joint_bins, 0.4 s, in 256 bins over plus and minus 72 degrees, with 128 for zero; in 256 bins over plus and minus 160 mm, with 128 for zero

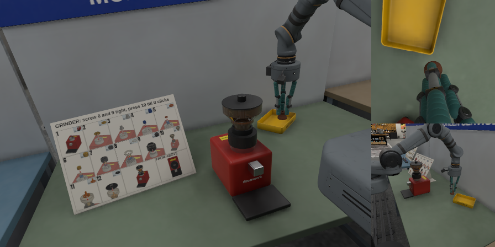R joints 34 -33 52 85 -13 50 -13, 626 -95 120, 1 -1 -100, -1 -100 1, 21. Torso joints 833. Base. Camera -139 465 542, 88 -18 -44, -25 -96 -12

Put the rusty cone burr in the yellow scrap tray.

116 147 150 87 122 148 114 23 128 128 128 128
